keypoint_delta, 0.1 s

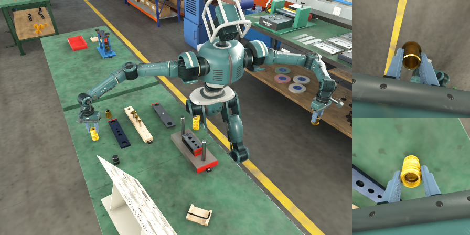R -515 1002 1220, 0 100 -1, -100 0 5, 36. L 723 946 1194, 0 100 0, -85 0 -53, 29. Base. Camera 1067, -2 61 80, 100 4 0

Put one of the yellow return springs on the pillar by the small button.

R500500500464500502536500498 L500499500524501515476501486 B500500500
